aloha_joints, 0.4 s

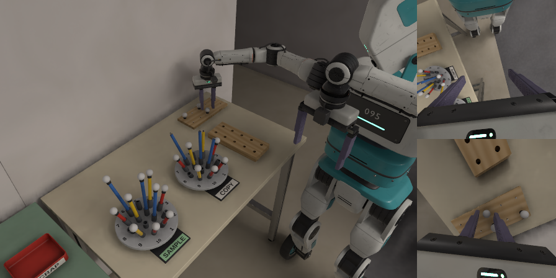R joints 115 114 -112 75 -100 89 -99, 180 -727 55, -1 0 -100, 89 -46 0, 42. L joints 128 7 -93 84 -52 96 -102, 372 -29 356, 0 0 -100, 0 100 0, 128. Torso joints 395. Base. Camera 1049 285 988, -50 -57 -65, -75 66 0
[2.239, 0.119, -1.617, 1.459, -0.914, 1.676, -1.781, 1.00, 2.016, 1.995, -1.962, 1.316, -1.753, 1.548, -1.735, 0.33, 0.395, 0.000, 0.000, 0.000]

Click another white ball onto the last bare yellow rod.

[2.239, 0.119, -1.617, 1.459, -0.913, 1.676, -1.781, 1.00, 2.014, 1.990, -2.033, 1.299, -1.731, 1.475, -1.736, 0.33, 0.395, 0.000, 0.000, 0.000]
